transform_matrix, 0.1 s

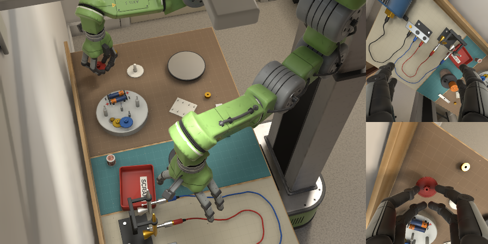R 585 -193 61, 1 0 -100, -87 -50 -1, 29, tips 18 -21 147, 18 24 147, -18 9 143, -18 -8 143. L 455 414 271, 0 0 -100, 60 -80 0, 126, tips 18 74 147, 18 -74 147, -18 -74 147, -18 74 147. Base. Camera 616 910 1347, -15 -54 -83, -97 26 1
right matrix: 0.499 -0.867 0.009 0.585 -0.867 -0.499 0.002 -0.193 0.003 -0.009 -1.000 0.061; gripper: 0.029; thumb: 0.018 -0.021 0.147; index: 0.018 0.024 0.147; middle: -0.018 0.009 0.143; ring: -0.018 -0.008 0.143
left matrix: 0.803 0.596 -0.001 0.455 0.596 -0.803 -0.004 0.414 -0.003 0.003 -1.000 0.271; gripper: 0.126; thumb: 0.018 0.074 0.147; index: 0.018 -0.074 0.147; middle: -0.018 -0.074 0.147; ring: -0.018 0.074 0.147
base: 0.000 0.000 0.000

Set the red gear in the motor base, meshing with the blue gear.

right matrix: 0.476 -0.879 0.000 0.575 -0.879 -0.476 0.001 -0.162 0.000 0.000 -1.000 0.098; gripper: 0.014; thumb: 0.018 -0.011 0.143; index: 0.018 0.008 0.142; middle: -0.018 0.010 0.143
left matrix: 0.803 0.596 0.000 0.455 0.596 -0.803 -0.005 0.414 -0.003 0.004 -1.000 0.271
